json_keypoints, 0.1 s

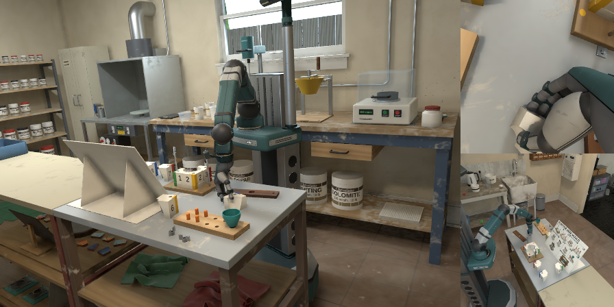R 507 413 856, 8 60 -80, -11 -79 -60, 33, tips 15 22 124, 24 67 126, 6 74 125. Base. Camera 1182 1421 1346, -55 -79 -26, -81 59 -8
{"arm": {"points": [497.6, 341.2, 951.7, 509.9, 433.5, 871.6, 504.3, 391.7, 839.9], "thumb": [15.3, 22.4, 124.2], "index": [23.9, 66.8, 125.6], "middle": [6.4, 73.6, 125.0]}, "base": [0.0, 0.0, 0.000]}

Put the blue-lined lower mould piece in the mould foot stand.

{"arm": {"points": [497.6, 341.2, 951.6, 509.7, 432.0, 870.3, 504.5, 393.3, 841.0], "thumb": [15.2, 25.3, 123.9], "index": [23.8, 66.4, 125.4], "middle": [6.4, 71.9, 125.0]}}
